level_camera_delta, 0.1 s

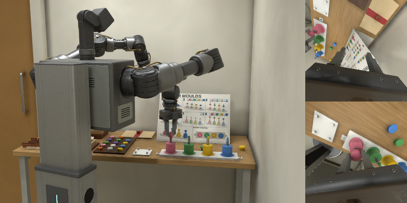R 89 456 1702, 0 100 0, 86 0 51, 32. L -13 272 1975, 25 97 1, -5 0 100, 63. Base. Camera 574, 0 17 99, 100 1 0

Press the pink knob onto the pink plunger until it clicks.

R500501500500500500515 L500500500 B500500500
